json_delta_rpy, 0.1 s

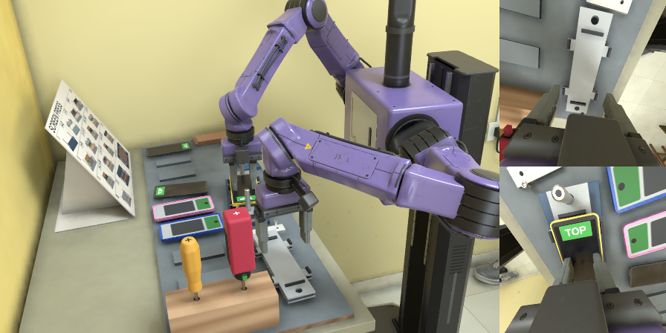R 440 23 68, 0 0 -100, 100 -3 0, 36. L 390 329 99, 0 0 -100, -98 -18 0, 77. Base. Camera 514 1119 662, -7 -89 -45, -99 11 -6

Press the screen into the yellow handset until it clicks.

{"right": {"position": {"x": -0.2, "y": -0.1, "z": -1.5}}}
